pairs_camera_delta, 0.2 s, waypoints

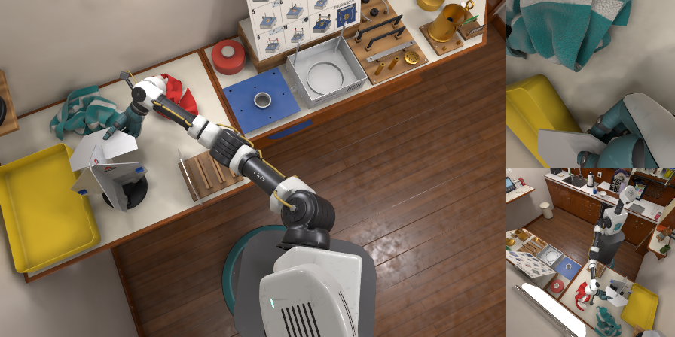R -476 -101 1082, -67 68 -28, -18 22 96, 0, tips 16 41 124, 20 53 125, 5 51 124, -12 49 121, -27 50 109. Base. Camera 1133, 0 -28 -96

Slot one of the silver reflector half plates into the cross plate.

position x=+1 y=+6 z=-2 rotation rx=-0.1 ry=-0.4 rz=-1.5 thumb thumb_x=-2 thumb_y=+26 thumb_z=-13 index index_x=+0 index_y=-19 index_z=-9 middle middle_x=+0 middle_y=-5 middle_z=-3 ring ring_x=+0 ring_y=-2 ring_z=-1 little little_x=+1 little_y=+0 little_z=+0 | base forward=+0 left=+0 turn_left=+0.0
